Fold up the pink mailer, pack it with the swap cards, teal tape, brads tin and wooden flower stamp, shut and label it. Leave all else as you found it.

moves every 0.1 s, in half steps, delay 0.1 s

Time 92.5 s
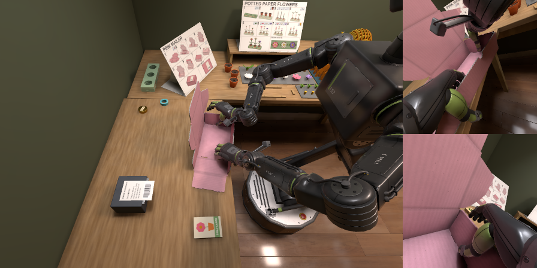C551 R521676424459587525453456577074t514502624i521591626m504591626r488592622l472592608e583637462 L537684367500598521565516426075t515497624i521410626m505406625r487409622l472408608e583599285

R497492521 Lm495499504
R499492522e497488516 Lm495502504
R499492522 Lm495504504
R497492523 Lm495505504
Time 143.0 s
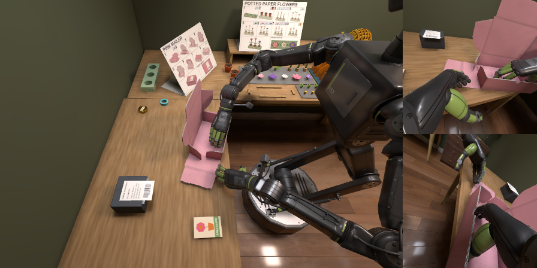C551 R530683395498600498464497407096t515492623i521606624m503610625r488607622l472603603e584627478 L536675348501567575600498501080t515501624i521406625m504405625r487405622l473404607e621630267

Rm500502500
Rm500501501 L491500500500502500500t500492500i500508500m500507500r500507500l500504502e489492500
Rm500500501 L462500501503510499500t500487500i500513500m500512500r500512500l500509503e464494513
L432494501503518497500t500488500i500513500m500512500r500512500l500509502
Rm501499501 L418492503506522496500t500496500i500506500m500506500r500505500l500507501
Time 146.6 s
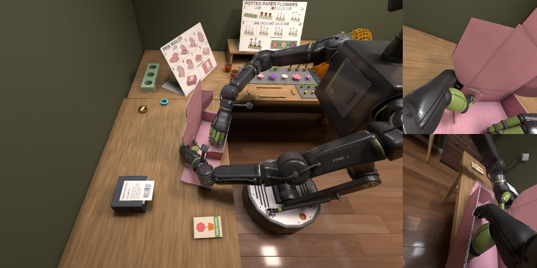C551 R530683395498600497464497407096t516489622i521606624m504608625r488607622l472603603e584627478 L495674381521537590598495479003t515459621i520441624m504440624r488439622l473438610e579634324

Lt503482492i500512496m500506498l500502499
Lt503481492i500513496m500507498l500503499
Lt503480491l500502499
Lt503478490i499515495m501508497
Rm500486502 Lt503477489i499516494l501502500
Lt504476488m501509496
hold
Rm501486502
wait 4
Rm501485502
hold
hold
Rm500485503
hold
hold
hold
Lt504475488i499517493r500503499
Rm501484502
hold
hold
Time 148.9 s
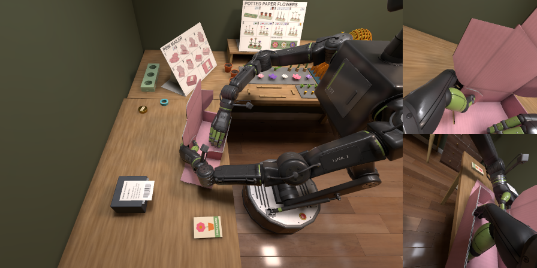C551 R530683395498600497464496407096t516489622i521606624m504607625r488607622l472603603e584627478 L494674380521537591598495479002t515458622i519441625m504440625r487439622l473439610e579634324

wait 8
R511518509m501484503 Lt505475487m500510495r500503500l500502499
R511508509
R509496508m501484502
R508490508t499499501 L503500497r501504499l500501500
R507490505t497497501m500493501 L514500489498494499500e523524458
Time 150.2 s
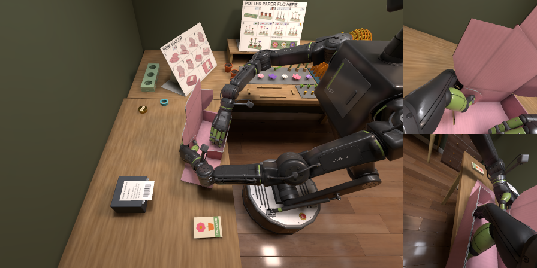C551 R531682396499600498464498407093t518492623i521606624m505595627r488607622l472603603e584627479 L495674381521537590598495479002t515458622i519441625m504441625r487440622l472439609e579634324

R505492502t497497500m500501500 L525500478498488499500e544542425
R504496500t498498499m500506499 L535500470501486498500
Rm499512498 L536500468500486500500t504475487i501518493l501502500
R502498501m499512498 L535500470500486500500
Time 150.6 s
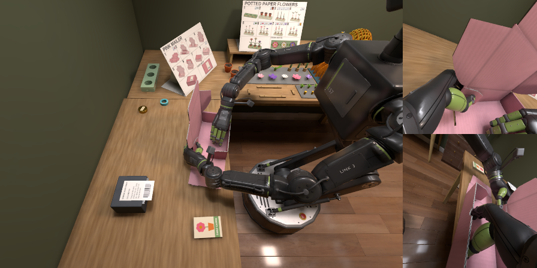C551 R532682396500600499464500407096t515489623i521606624m505598627r488607622l472603603e584626479 L500674376513537592599495488002t516458622i520441625m504441624r488441622l472440609e590642308

Rt500499500 L534500471500484500500
R500498500 L534500471500484500500
R500498496 L536498472500486500500t502474487i498517493m501509496l500502499
L536498472499486497500
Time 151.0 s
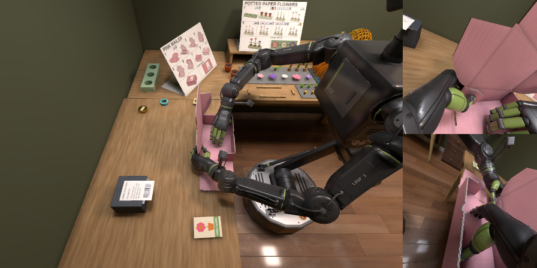C551 R532682396500600500464500407096t515487623i521606624m504606625r488607622l472603603e584626479 L506674371504537593600496498002t517459622i522441625m504441624r488441622l473441609e597645299

R500498496500502500500 L534498473499486497500
R499498497 L523500482500492500500i500518492l499500500
L512500492
L504500500500500500500
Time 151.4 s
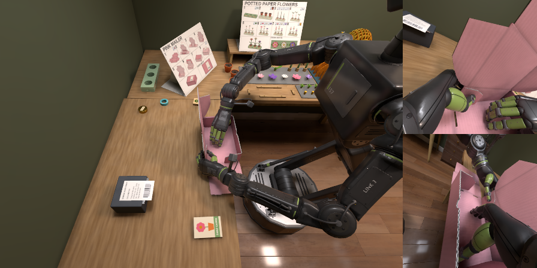C551 R531682395500600500463500407096t515488623i521606624m504606625r488607622l472603603e583626478 L511674366496537593600495506002t516458622i520441625m504441625r488441622l472442609e604644290

hold
hold
R496500505500496500500 L502498501
R486504511500490500500
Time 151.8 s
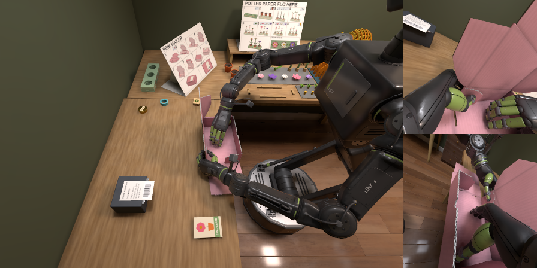C551 R531682396500600499464500407096t515488623i521606624m504606625r488607622l472603603e583626478 L511674366496537593600495506002t516458622i521441625m504441625r488441622l472442609e605644289

R485508513501490503500 Lt502474486r500502500l501500500
R492510509502494501500 Lt501478489i499515494m500508496r500501500
R498514505 Lt500490496i500506498m500503499
R498518504 Lt500501500i500499500m500499500r500500499l499500500
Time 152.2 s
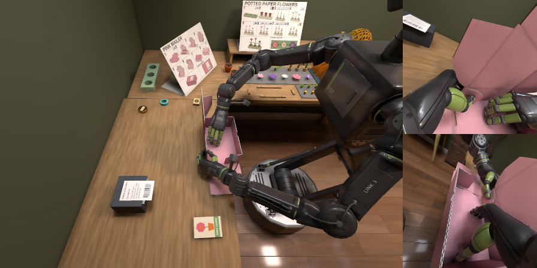C551 R528683397500600500469500405096t515488623i521606624m505607625r488607622l472603603e583626477 L511674366496537593600495506003t516459622i521441625m504441625r488441623l473441609e605644289

R501526503 Lt500502500i500497500m500497500r500498499l499498500
R503530503503500499500 Lt500504500i500495500m500496500r500496499l500498500
R505530504m497500502 Lt500517501i500486500m500487500r500485500l500486500
L498500499t500514501i500492500m500493500r500494500l500492500
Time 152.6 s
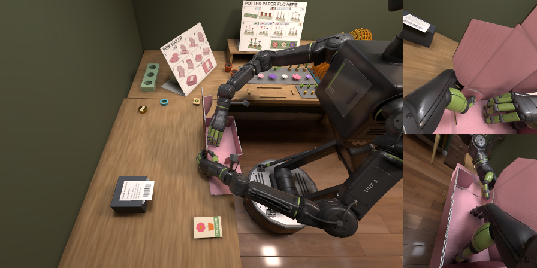C551 R528684397498600497470496405096t515486622i521606624m506605624r488607622l472603603e584627477 L512674366497537593600495506012t516463623i521437625m504437625r487437622l472439609e604644290

R504530506t500502501m497501503 L499498478498498499500t499523500i500488500m500487500r500489500l500485500
Rt500503501 L500494450496498500500t499523499i500491500m500490500r500489500l500487500
L503492427495498502500t499513500i500492500r500490500l500489500
Rt500503501m497502502 L508494423495500502500t500501501e525486463
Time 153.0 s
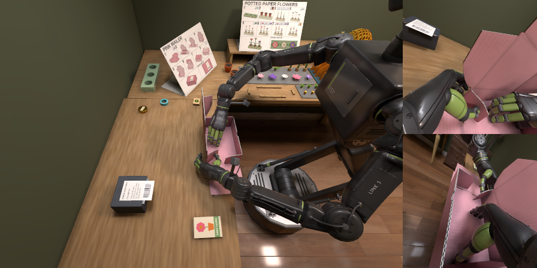C551 R528684397497600496470496405096t515486622i521606624m505605625r488607622l472603603e584627477 L512673357495540592600496507056t515492623i521421625m504421625r487420622l472419609e607643285

Rt500503501m496502502 L519494417492504503500t500495501
Rt500504501 L533494414489508504500
Rm496503501 L558494432489514506500
Rm496503501 L579494458487516505500t500499500
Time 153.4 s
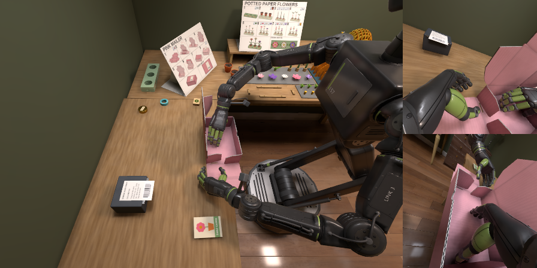C551 R528684397497600496470495405096t515486622i521606624m505605625r488607622l472603603e584628477 L518673341497545589600499504053t515488624i521420625m504420625r487419622l472417609e613640278

L592496485484516506500
Rt501505502m496503501 L594500504484516506500e558464453
Rm495503501 L586506527487514505500e541468466
Rm495504501 L573510547489514504500t500496500i500503500m500503500r500503500l500503500e525474478
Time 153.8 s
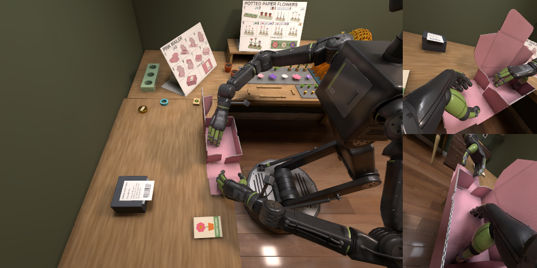C551 R528684397497600496470495405096t515487623i521606624m505606625r488607622l472603603e584628477 L538672339504555583600504492052t515487624i521420625m504420625r487419622l472417609e626634268

Rt501505502 L544510559495510502500t500495500m500501500
L513508560502504501500t500498500i500502500m500502500l500502500
L498506560504498500500t500496500i500505500m500505500r500505500l500504500
Rt502505502 L497504557507494499500t500493500i500508500m500508500r500508500l500508500
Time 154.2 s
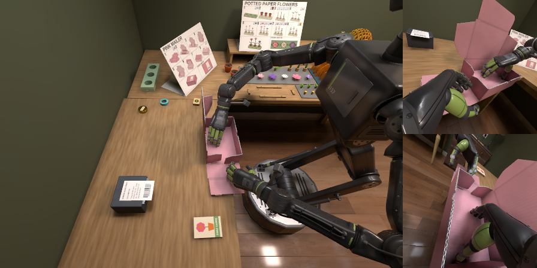C551 R528684397497600496470496405096t514488623i521606624m504606625r488607622l472603603e584627477 L547675351508557582599506487046t515484624i521422625m504422625r487422622l472420609e628632266

L502502551507492499500t500489500i500512500m500512500r500513500l500512500
Rm496504501 L508502547507490499500t500489500i500512500m500512500r500512500l500512500
L505500539507490499500t500491500i500505500m500505500r500506500l500505500
L502500529507490499500t500497500i500500499m500504500r500503499l500503500
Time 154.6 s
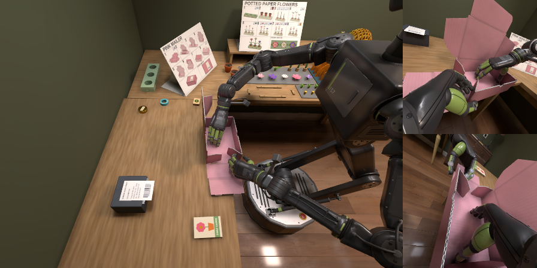C551 R528683397497600496470496405096t515488623i521606624m504606625r488607622l472603603e584627477 L548675363502552585600506494020t515471624i521436625m504436625r487437622l472434609e625636269

L499500523505492498500t500501500i500501500m500501500r500503500l500504500
Rm495505500 L497500523504492500500t500496498i500505499m500502499r500505500l500506500
L497500523504492500500i500506499l500504500
L497500521506490501500t501494499i500506499m500502500r500503500l500503500
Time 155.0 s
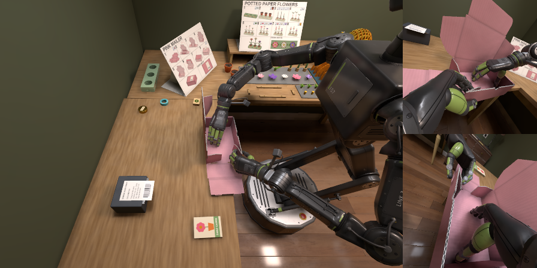C551 R528684397497600496470496405096t515488623i521606624m503607625r488607622l472603603e584627477 L548674367498549587600505500015t515468623i521437625m504438625r487440622l472439609e628643274

Rt502505502m497502501 L498500514504492500500t501495499m500501500l500501500
R503530503m498500501 Lt500495499i500504499m500502500l500501500
Rm499499502 Lt500494499i500505499m500502500r500502500l500501500
Rm499498502 Lt500495499m500503500l500502500
